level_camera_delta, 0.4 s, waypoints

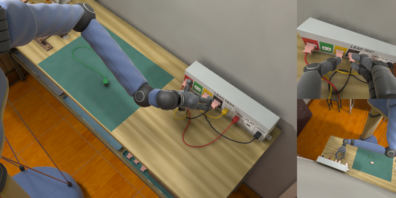R 236 1154 786, 64 63 44, 71 -26 -66, 28, tips 0 -27 177, 15 24 177, -15 25 178. Base. Camera 1261, 0 83 56, 100 0 0

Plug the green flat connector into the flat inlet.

R427484521498556494501t500500500i500501501m500500500 B500500500
